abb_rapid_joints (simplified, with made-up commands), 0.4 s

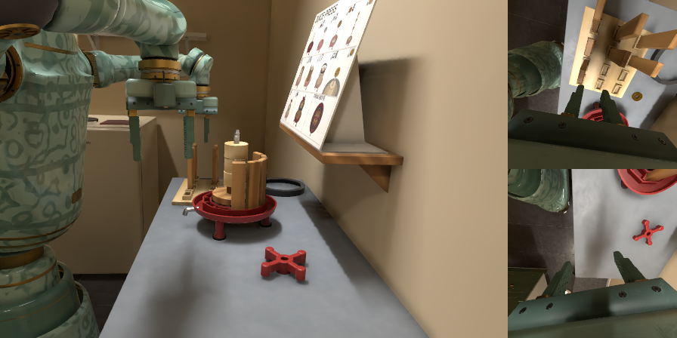R joints 124 54 -98 131 -117 116 -70, 394 -227 230, 3 -12 -99, 95 30 0, 76. L joints 110 54 -93 123 129 -108 15, 432 214 182, 2 -1 -100, 100 1 2, 32. Torso joints 244. Base. Camera 485 -851 362, 10 96 -24, 99 -10 4
T_ROB_R: MoveAbsJ [123.8,53.5,-98.4,130.7,-116.6,116.3,-70.2], v10, fine, tool0;
T_ROB_R: g_MoveTo 76.0;
T_ROB_L: MoveAbsJ [109.8,53.6,-93.5,123.4,129.4,-108.3,14.8], v10, fine, tool0;
T_ROB_L: g_MoveTo 31.9;
Set_torso [244.1];
Set_base [0.0,0.0,0.0];

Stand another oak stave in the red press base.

T_ROB_R: MoveAbsJ [123.9,53.5,-98.5,130.8,-116.7,116.3,-70.2], v10, fine, tool0;
T_ROB_L: MoveAbsJ [107.2,58.7,-93.5,129.3,126.9,-107.4,11.4], v100, fine, tool0;
Set_base [0.1,0.1,0.0];
